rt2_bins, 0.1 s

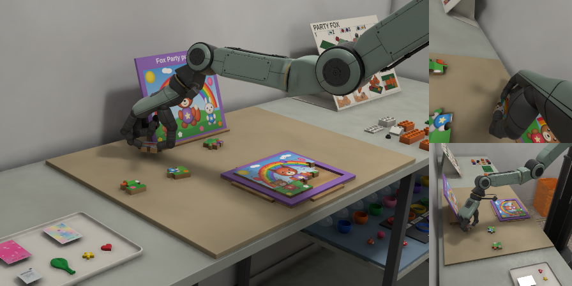R 821 -101 38, 0 0 -100, 98 21 0, 20, tips 23 28 130, 23 82 131, 8 52 82, -13 49 73. Base. Camera 236 1197 585, 29 -89 -35, -94 -33 6

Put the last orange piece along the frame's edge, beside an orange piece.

0 119 126 133 129 128 124 244 128 128 128 128 128 128 128 128 126 128 129 127 128 128 128
